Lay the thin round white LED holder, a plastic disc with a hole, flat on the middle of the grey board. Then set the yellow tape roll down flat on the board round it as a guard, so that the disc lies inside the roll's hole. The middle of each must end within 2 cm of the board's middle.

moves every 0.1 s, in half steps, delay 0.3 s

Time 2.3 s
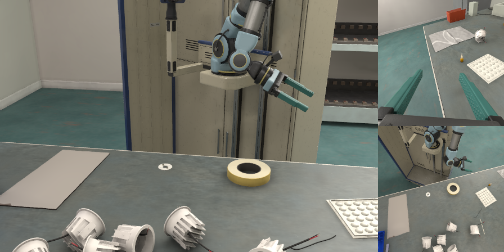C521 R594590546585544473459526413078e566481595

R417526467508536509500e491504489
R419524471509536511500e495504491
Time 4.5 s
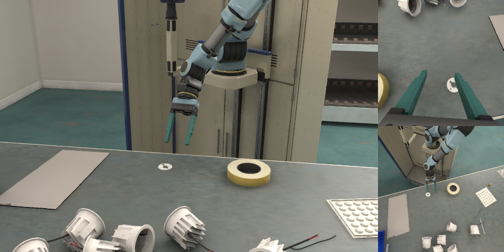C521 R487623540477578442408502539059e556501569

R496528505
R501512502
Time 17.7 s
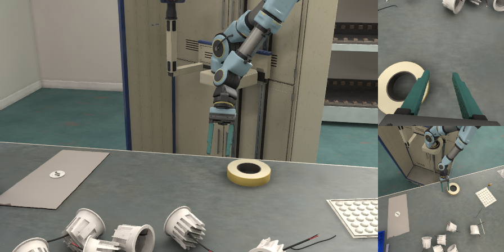C521 R525628529488579440402499519048e581502577

R590512504e557508550
R569510504500498500500e545510541
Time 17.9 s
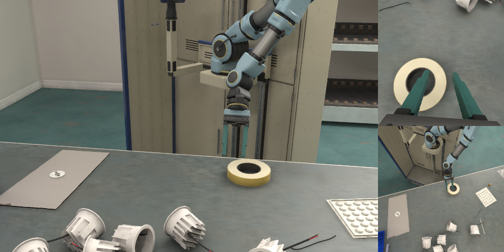C521 R537630529490579439401500516048e592505583

R545506502e537512532
R522502501e522508518
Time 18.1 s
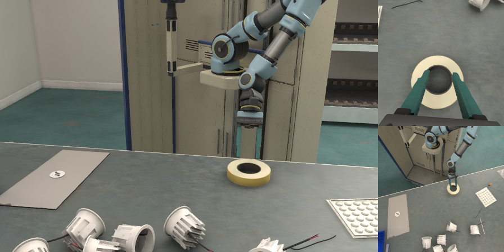C521 R548631530491579439401500514048e600506589

Re507504505
hold
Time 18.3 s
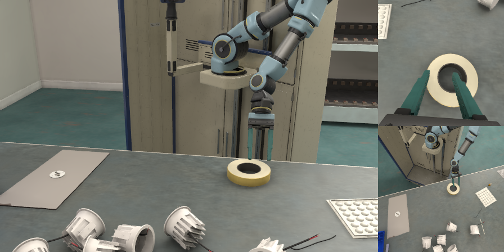C521 R556633530491579439401500514048e605507593

hold
hold
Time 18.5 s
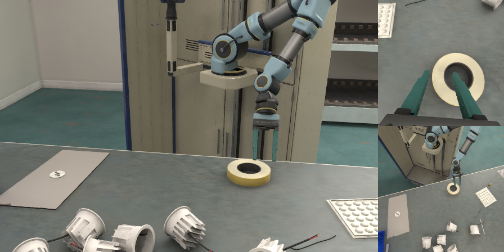C521 R559633530492579439401500513048e608508596

hold
R497500499
hold
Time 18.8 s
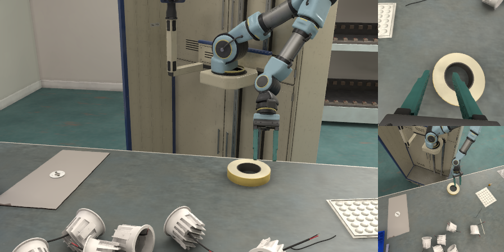C521 R559633530492579439401500513048e608509596

hold
hold
R500512496
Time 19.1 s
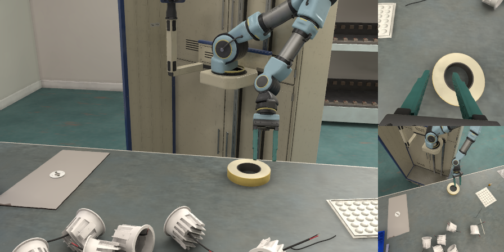C521 R559633530492579439401500513048e608509595

R499526491e515536487
R501534490e522548485
R500534493e523548487
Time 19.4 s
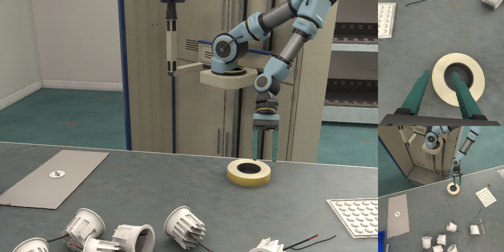C521 R559633530492579439401500513048e608509595

R500530493e521544488
R500524496e516536491
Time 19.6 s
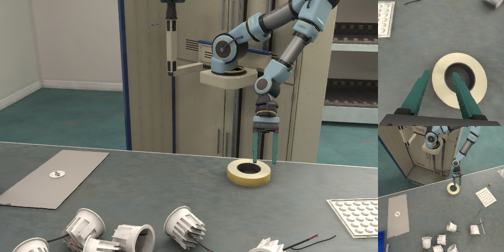C521 R559636529492579439401500513048e609512594

R499514498e509520495
Re503510498
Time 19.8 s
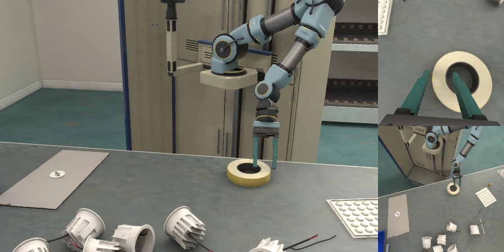C521 R559640528492579439401500513048e612517592

hold
hold
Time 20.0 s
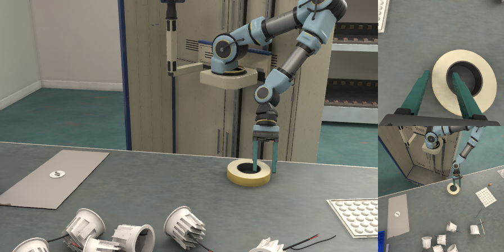C521 R559643527492579439401500513048e614521591

hold
hold
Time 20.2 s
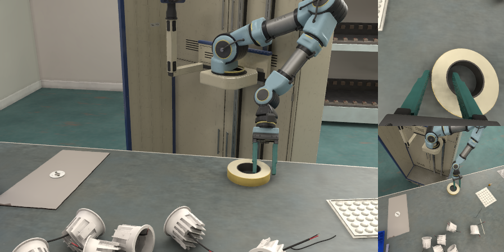C521 R559644527492579439401500513048e614522591

R500498500500500500497
hold
R500498500500500500497
hold
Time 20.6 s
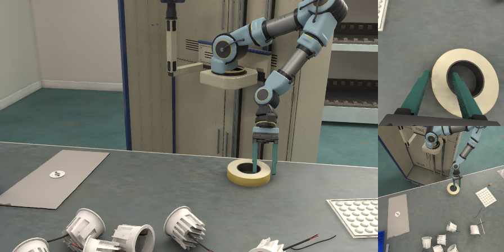C521 R559644527492579439401500513048e614522591

R498498501500500500497
hold
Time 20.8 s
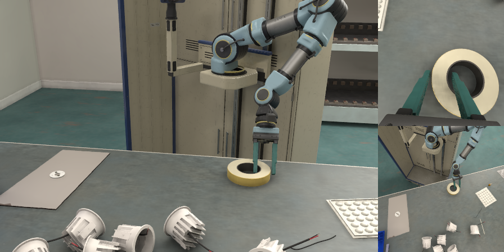C521 R559643527492579439401500513045e614522591

R500500500500500500497
R500500500
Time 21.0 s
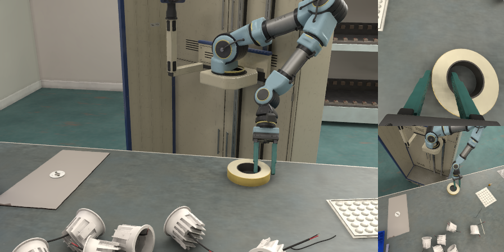C521 R559643527492579439401500513043e614522591

R500500500500500500497
hold
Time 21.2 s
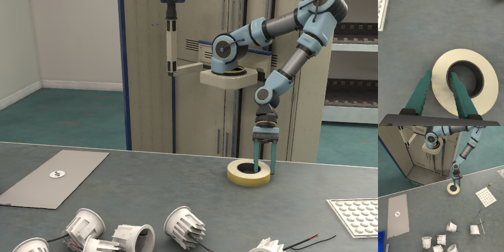C521 R559643527492579439401500513040e614522591

R498494501500500500497
R498484501
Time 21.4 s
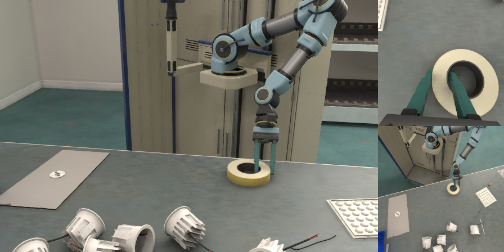C521 R559643527492579439401500513037e614522591

R500470500499500498497
R500460500
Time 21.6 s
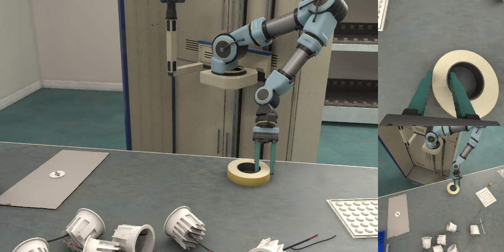C521 R559643527492579439401500513035e614522591

R498460501
R498468501501500502497
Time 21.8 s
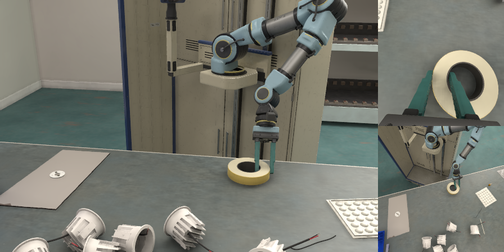C521 R559642527492579439401500513034e614521592

R498480501
R498488501
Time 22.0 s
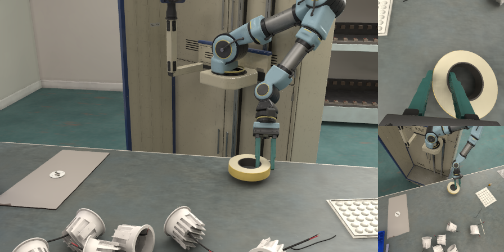C521 R559638527492579439401501513034e612516593

R500496500500502500497
R500498500
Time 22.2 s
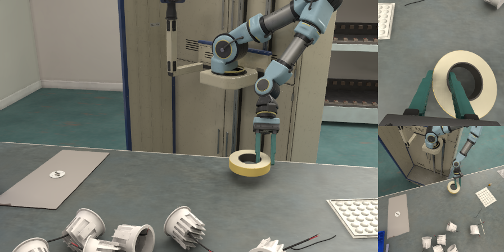C521 R559635527492579439401500513033e610512595

hold
R488496500
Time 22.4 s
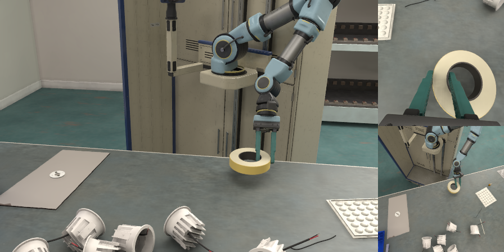C521 R559633528492579439401500513033e610511595

R471494498500500500497
R446492499500502500500
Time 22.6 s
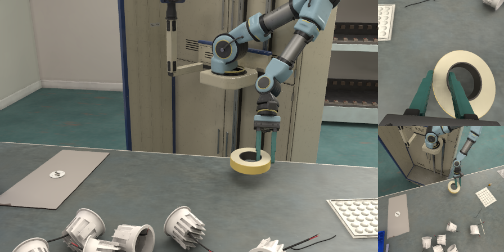C521 R559633527492579440401500514033e610511595

R423490498500504500500
R404486498500506500500
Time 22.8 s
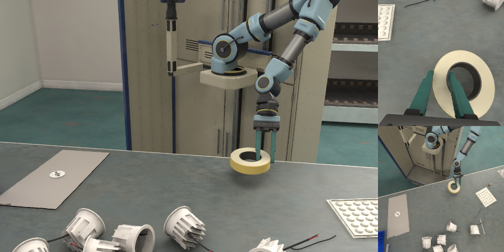C521 R559633527492579439401500514032e609511595

R395484498500506500497
R393486499500508500500
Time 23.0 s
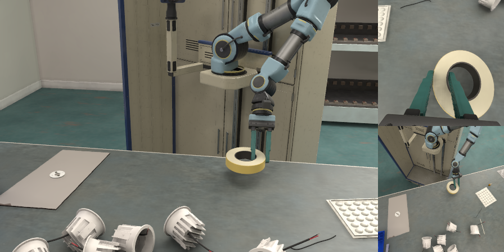C521 R553633527491579440401500514032e606510592

R392486497500508500500
R391486496500508500500
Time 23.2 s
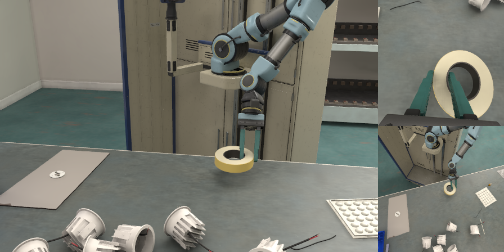C521 R543631527490579440401500517031e601510586

R390488497500510500497
R391490498501510502500
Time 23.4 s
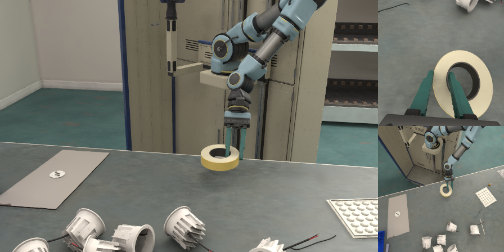C521 R531630527488579440402500519031e593509580

R391490498499510503500
R391490498498510501500
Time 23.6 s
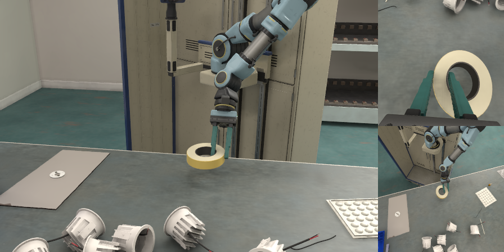C521 R520629526487579440402500522031e585509574

R392492497500510500497
R391492496500512500500
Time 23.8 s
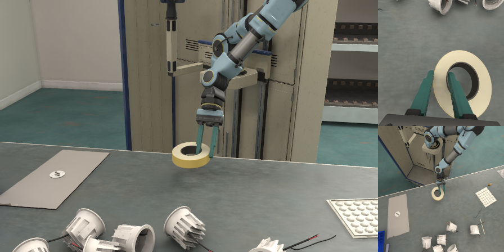C521 R508628526485579441403500526030e576509569

R390494497500512500500e423514475
R391496498500510500500e426520476
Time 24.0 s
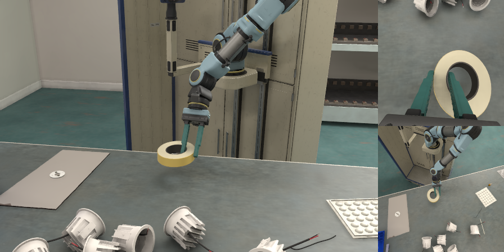C521 R499627525482579441404500528030e567509565

R391498498500510500500
R392500497499510503497
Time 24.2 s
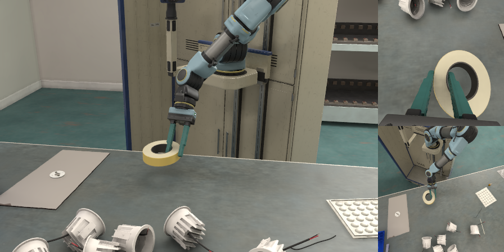C521 R484626525480579442406500533030e558510562

R392500497499510503500
R391504498500510500500e423528487
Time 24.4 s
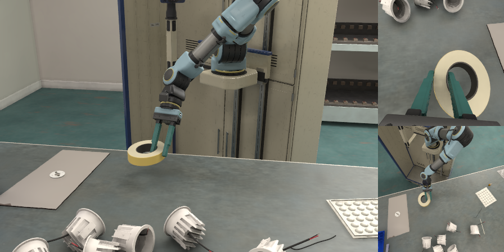C521 R472626525478579443407500537029e550512560

R393504499500508500500e422534489
R393508499500508500500e423534494
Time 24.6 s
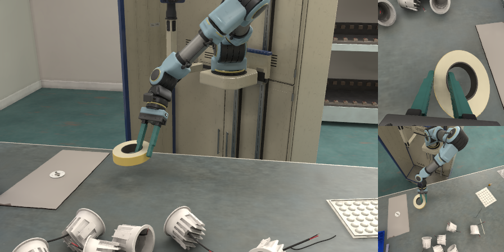C521 R461626524476579444408500540029e542514558

R392508497498508501500e423534498
R392508497499506503497e422538501
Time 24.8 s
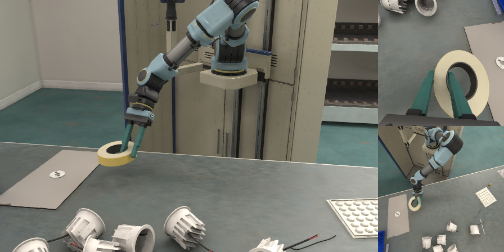C521 R449627524474579445410500543029e533517557

R394508496501504502500e423540503
R400512498500504500500e424546504
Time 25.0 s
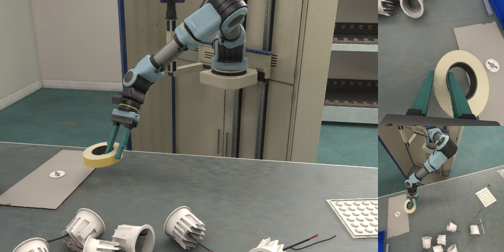C521 R440628524473579446411500545029e525520556

R409520499
R433528499
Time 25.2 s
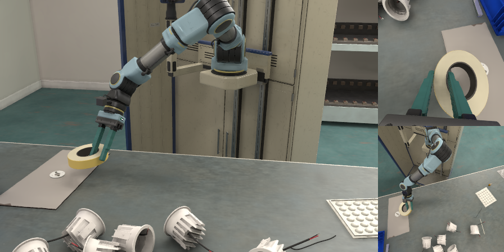C521 R425629523471579446412500548029e516524556

R463528500
R488522500
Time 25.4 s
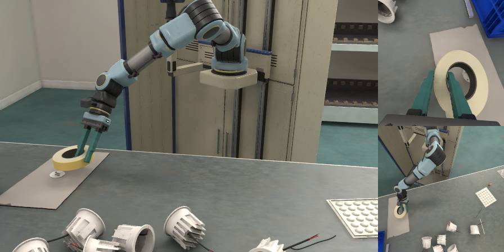C521 R414631523470579447413500549028e507529556

hold
R499500503499500503497
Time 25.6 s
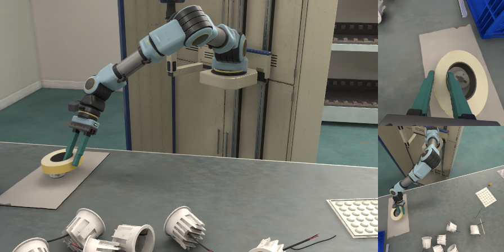C521 R406634523471579447413501549028e501534557

hold
R501498502500500500500
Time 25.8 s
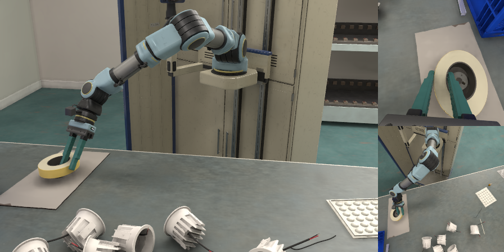C521 R404637522470579447413500549028e499537558

hold
hold
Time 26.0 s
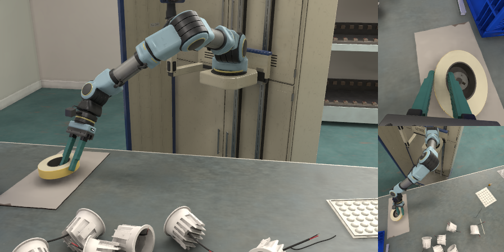C521 R404637522470579447413500549028e499537557

hold
hold
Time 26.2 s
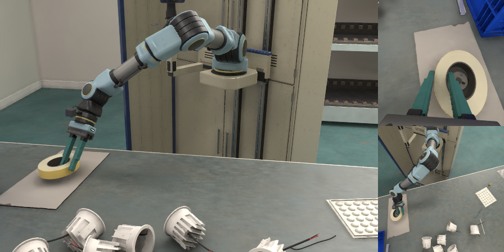C521 R404637523470579447413500549028e499537557

R503496501
hold
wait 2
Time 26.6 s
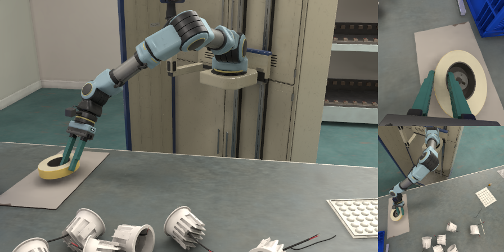C521 R404637523470579447413500549027e499537558

R491504505
R483512507500500500497
R483518507
